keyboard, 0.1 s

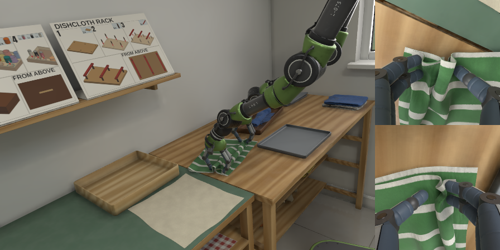R 211 616 1352, 2 100 -1, 88 -2 -47, 24, tips 0 -22 145, 12 19 146, -12 20 146. L 55 616 1097, 1 100 0, -90 1 44, 44, tips 0 32 145, 12 -31 146, -12 -28 146. Base. Camera 635, -4 35 94, 99 12 0

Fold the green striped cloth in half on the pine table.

R> r8 L> r8 s1 x1
